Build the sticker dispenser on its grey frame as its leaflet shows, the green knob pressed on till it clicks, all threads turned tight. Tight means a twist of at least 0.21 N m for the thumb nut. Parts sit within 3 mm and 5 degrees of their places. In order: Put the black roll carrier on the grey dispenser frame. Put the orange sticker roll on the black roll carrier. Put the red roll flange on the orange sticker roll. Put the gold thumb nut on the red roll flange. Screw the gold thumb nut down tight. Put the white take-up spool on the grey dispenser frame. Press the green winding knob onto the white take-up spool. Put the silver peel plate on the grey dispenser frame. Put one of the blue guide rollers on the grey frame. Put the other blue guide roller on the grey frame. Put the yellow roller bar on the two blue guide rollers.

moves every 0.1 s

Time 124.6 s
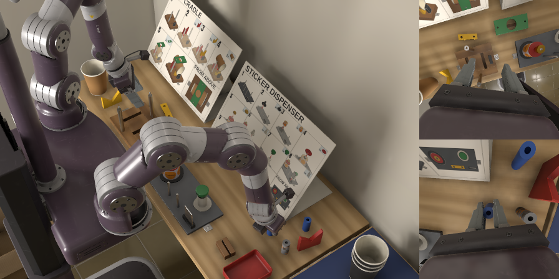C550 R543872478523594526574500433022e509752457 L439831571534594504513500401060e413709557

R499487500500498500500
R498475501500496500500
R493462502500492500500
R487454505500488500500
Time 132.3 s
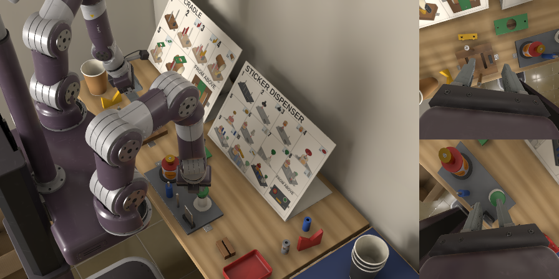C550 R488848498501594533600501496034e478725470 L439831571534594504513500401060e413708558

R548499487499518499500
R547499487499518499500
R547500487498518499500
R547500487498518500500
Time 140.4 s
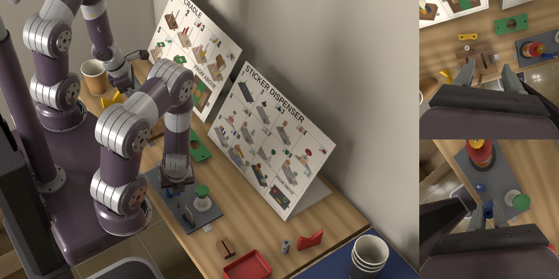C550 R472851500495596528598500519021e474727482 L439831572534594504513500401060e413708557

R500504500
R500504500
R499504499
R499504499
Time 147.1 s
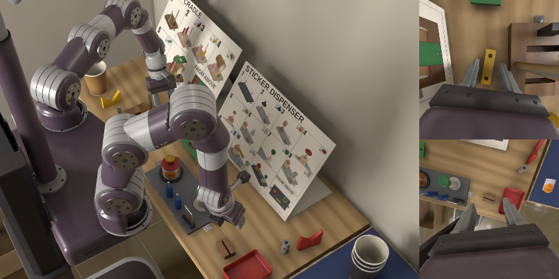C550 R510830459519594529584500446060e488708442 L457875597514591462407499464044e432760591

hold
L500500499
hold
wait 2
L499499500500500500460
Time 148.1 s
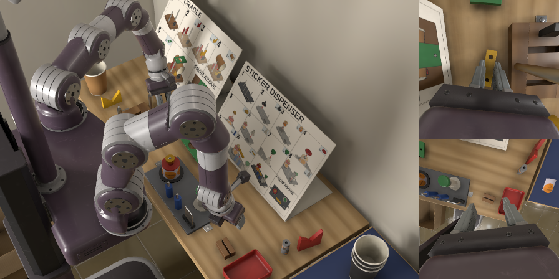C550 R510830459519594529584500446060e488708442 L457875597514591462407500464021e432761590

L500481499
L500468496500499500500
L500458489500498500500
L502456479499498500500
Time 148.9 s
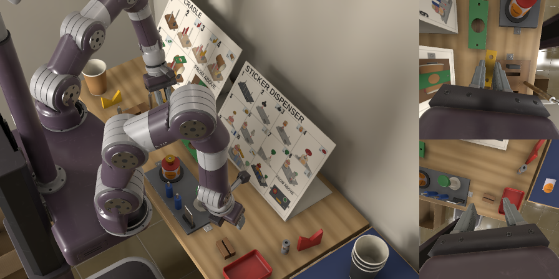C550 R510830459519594529584500446060e488708442 L460851575517592464409500458021e435733579

L506495446499497500500
L505496445499497500500e518490476
L505496446499497499500e519492475
L505497446499497499500
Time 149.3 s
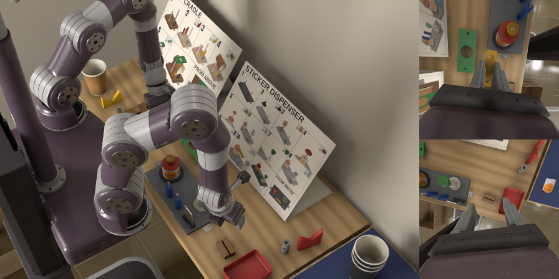C550 R510830459519594529584500446060e488708442 L462849552519592465411500454021e442728568

L504497445499497500500
L504496446499497500500
L505496446499497499500
L505497445499497499500
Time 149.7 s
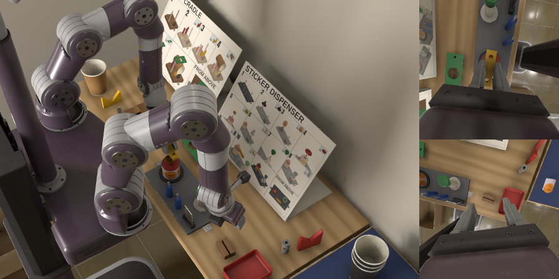C550 R510830459519594529584500446060e488708442 L465848529520592466414500449021e449726551

L505497445499497500500
L505498447499497500500
L505502448499498499500
L504508458499498499500
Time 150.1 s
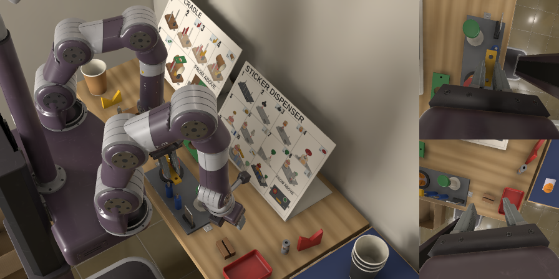C550 R510830459519594529584500446060e488708442 L467849507521592467416500446021e452726529

L501514474
L500513488
L499508496
hold
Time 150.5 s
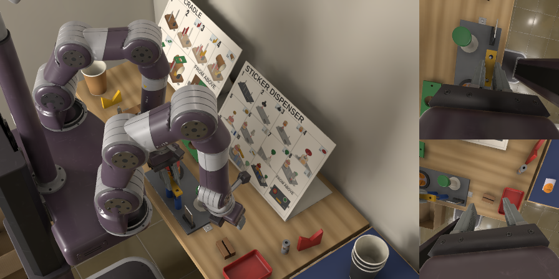C550 R510830459519594529584500446060e488708442 L467853502522592466416500445021e455731522

hold
hold
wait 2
L499500501
L499500502
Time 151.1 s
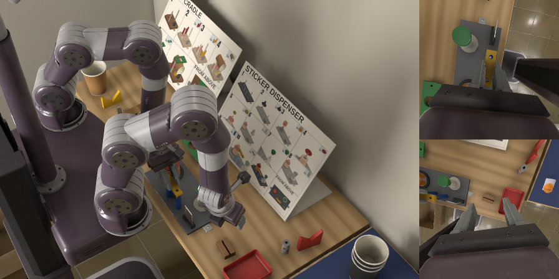C550 R510830459519594529584500446060e488708442 L467853502522591466416500445021e455731522

hold
hold
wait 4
L498501500
L498503499499500500500
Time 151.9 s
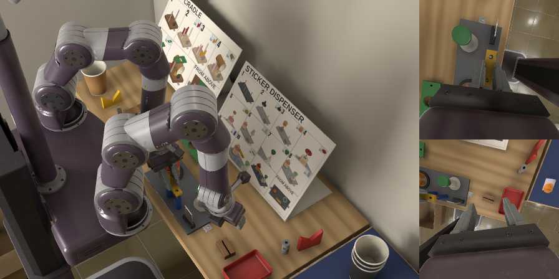C550 R510830459519594529584500446060e488708442 L467854502522591466416500445021e455732522

L498504499
L499504500
L499504500
L498505500
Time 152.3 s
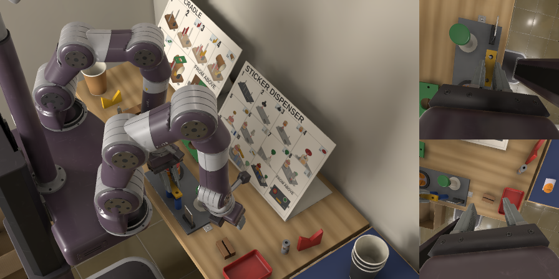C550 R510830459519594529584500446060e488708442 L467856502522591465416499445021e456734523

L498505500
L498504500
L499504500
L499505500
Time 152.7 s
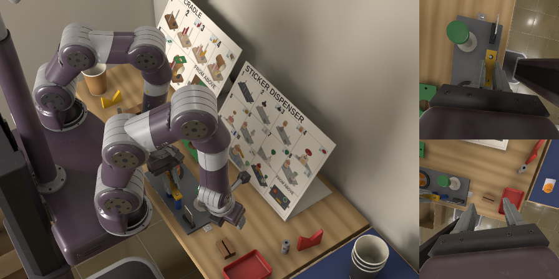C550 R510830459519594529584500446060e488708442 L467858502522591465416499445021e457736523

L499505500
L499504500
L498503500
hold
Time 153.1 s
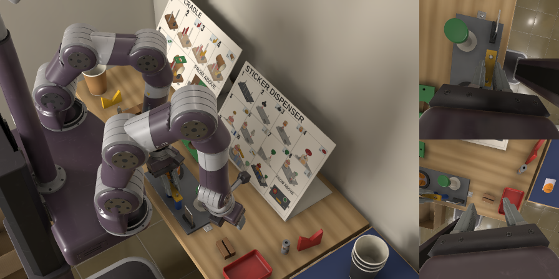C550 R510830459519594529584500446060e488708442 L467860502522591466416500445021e457738522

L499499500
hold
hold
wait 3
L499499500500500500515
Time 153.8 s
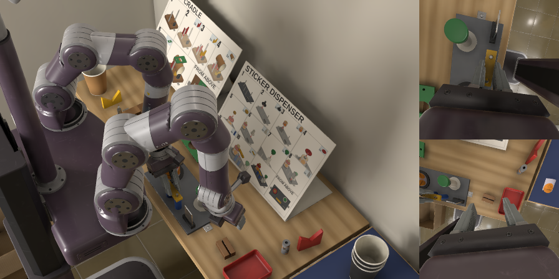C550 R510830459519594529584500446060e488708442 L467860502522591465416499445021e457738523

hold
hold
hold
L497496502
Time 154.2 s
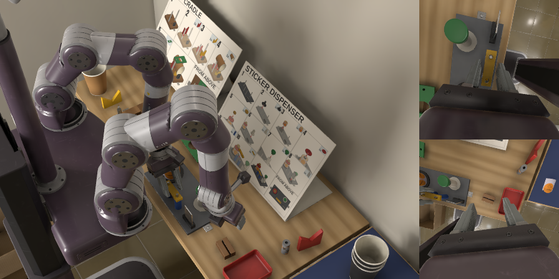C550 R510830459519594529584500446060e488708442 L467860502522591465416499445036e457738523

L495487505
L491477509500500500524
L486469512
L481465514
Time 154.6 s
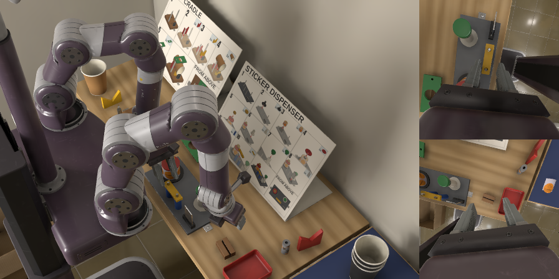C550 R510830459519594529584500446060e488708442 L463849506522591465416500445036e453729526

L477464515
L475464514
L475466513
L478474511500500501500
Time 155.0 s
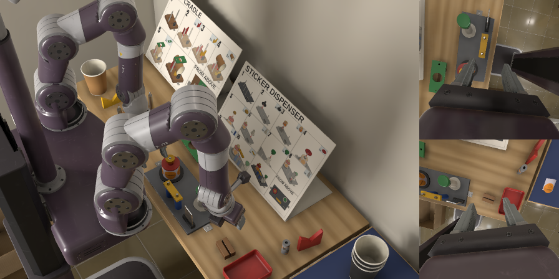C550 R510830459519594529584500446060e488708442 L454835511522591465416500445060e440713532

L484486506
L491496502
L496501500
hold
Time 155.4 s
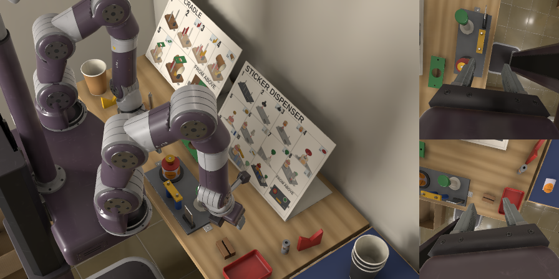C550 R510830459519594529584500446060e488708442 L450832513522591465416499445060e436710533

hold
hold
hold
hold
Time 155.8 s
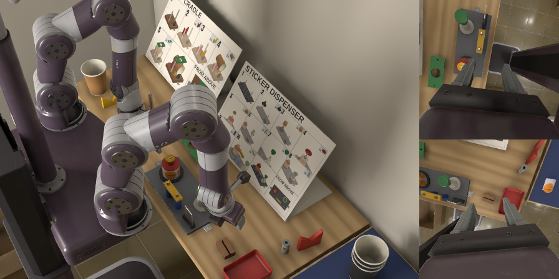C550 R510830459519594529584500446060e488708442 L450832513522591465416499445060e436710533

hold
hold
hold
hold
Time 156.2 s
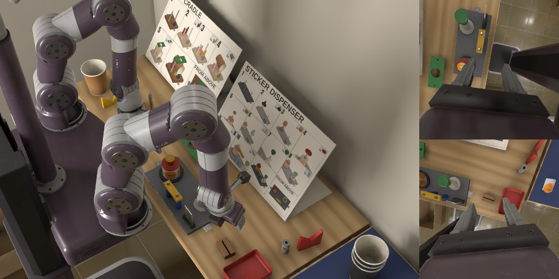C550 R510830459519594529584500446060e488708442 L450832513522591465416499445060e436710533

done
